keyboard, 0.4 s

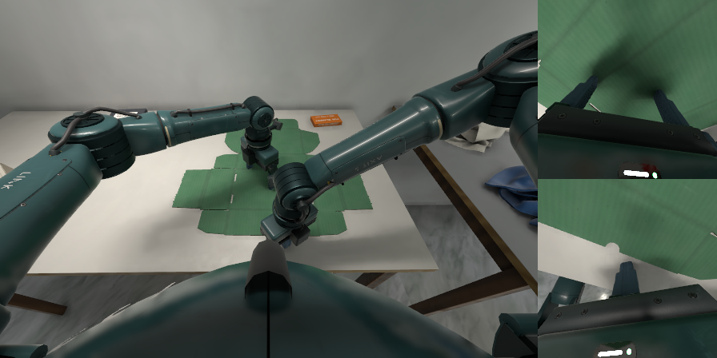R 40 462 208, -1 100 0, 83 1 56, 0. L -26 459 422, 0 100 0, 64 0 -77, 99. Base. Head 0 49. Camera 474, 0 75 66, 100 0 0

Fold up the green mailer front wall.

R> f2 w11 L> f3
